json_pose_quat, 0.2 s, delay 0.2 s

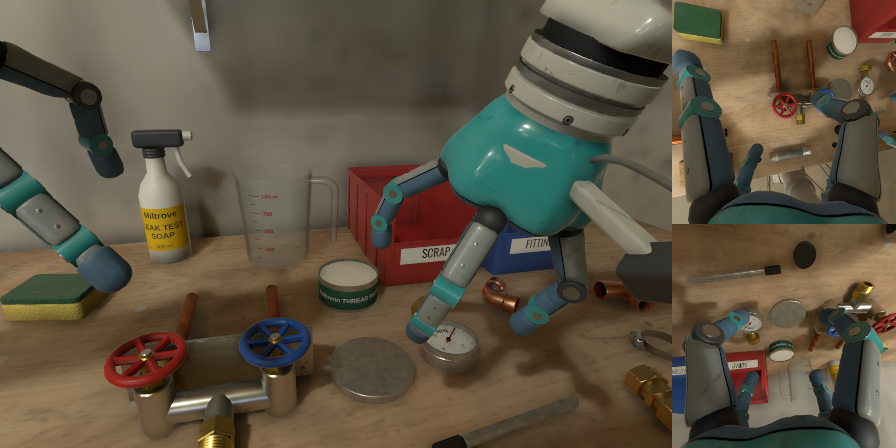R 380 -146 143, 38 15 -91, 60 71 37, 96, tips 0 -55 123, 55 0 123, 0 55 123, -55 0 123. L 397 111 204, 45 -21 -87, 55 -70 46, 79, tips 0 46 123, 95 0 110, 0 -46 123, -95 0 110. Camera 167 -19 272, 92 -19 -36, -20 -98 0
{"right": {"position": [0.380, -0.146, 0.143], "rotation": [0.154, 0.353, 0.912, 0.144], "gripper": 0.096, "thumb": [0.000, -0.055, 0.123], "index": [0.055, 0.000, 0.123], "middle": [0.000, 0.055, 0.123], "ring": [-0.055, 0.000, 0.123]}, "left": {"position": [0.397, 0.111, 0.204], "rotation": [0.185, 0.905, 0.339, 0.179], "gripper": 0.079, "thumb": [0.000, 0.046, 0.123], "index": [0.095, 0.000, 0.110], "middle": [0.000, -0.046, 0.123], "ring": [-0.095, 0.000, 0.110]}}

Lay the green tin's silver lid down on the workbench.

{"right": {"position": [0.374, -0.143, 0.150], "rotation": [0.161, 0.352, 0.910, 0.149], "middle": [0.000, 0.055, 0.124]}, "left": {"index": [0.097, 0.000, 0.108], "middle": [0.000, -0.047, 0.123], "ring": [-0.096, 0.000, 0.108]}}
